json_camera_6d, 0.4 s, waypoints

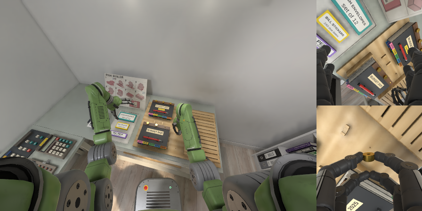R 147 187 792, 0 63 77, 43 70 -57, 14, tips 19 -15 146, 18 14 146, -18 7 143, -18 -6 143. L -247 28 755, 28 40 88, 71 -70 9, 126, tips 18 74 147, 18 -74 147, -18 -74 147, -18 74 147. Base. Camera 838, 0 -63 -77
{"right": {"position": [0.147, 0.187, 0.792], "rotation": [0.904, -0.334, 0.268, 0.428, 0.699, -0.573], "gripper": 0.014, "thumb": [0.019, -0.015, 0.146], "index": [0.018, 0.014, 0.146], "middle": [-0.018, 0.007, 0.143], "ring": [-0.018, -0.006, 0.143]}, "left": {"position": [-0.247, 0.028, 0.755], "rotation": [-0.649, -0.595, 0.475, 0.709, -0.698, 0.095], "gripper": 0.126, "thumb": [0.018, 0.074, 0.147], "index": [0.018, -0.074, 0.147], "middle": [-0.018, -0.074, 0.147], "ring": [-0.018, 0.074, 0.147]}, "base": [0.000, 0.000, 0.000]}

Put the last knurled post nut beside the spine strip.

{"right": {"position": [0.139, 0.171, 0.769], "rotation": [0.997, 0.060, -0.054, -0.080, 0.771, -0.632], "gripper": 0.000, "thumb": [0.018, -0.007, 0.143], "index": [0.018, 0.002, 0.142], "middle": [-0.018, 0.003, 0.141], "ring": [-0.018, -0.002, 0.141]}, "left": {"position": [-0.247, 0.029, 0.755], "rotation": [-0.649, -0.595, 0.474, 0.709, -0.698, 0.095], "gripper": 0.126, "thumb": [0.018, 0.074, 0.147], "index": [0.018, -0.074, 0.147], "middle": [-0.018, -0.074, 0.147], "ring": [-0.018, 0.074, 0.147]}, "base": [0.000, 0.000, 0.000]}
